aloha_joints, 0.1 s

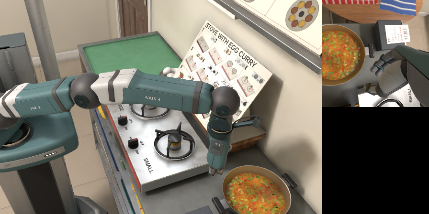R joints -54 60 30 89 103, 444 576 176, -39 46 -80, 52 -61 -60, 30, tips 15 24 124, 21 69 125, 4 70 125. Torso joints 611. Base. Camera 958 170 887, -72 29 -63, 38 93 0
[-0.940, 1.056, 0.531, 1.553, 1.806, 0.31, 0.015, 0.024, 0.124, 0.021, 0.069, 0.125, 0.004, 0.070, 0.125, 0.611, 0.000, 0.000, 0.000]

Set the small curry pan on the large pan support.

[-0.941, 1.053, 0.535, 1.551, 1.806, 0.31, 0.015, 0.024, 0.124, 0.021, 0.069, 0.125, 0.004, 0.070, 0.125, 0.611, 0.054, 0.000, 0.000]
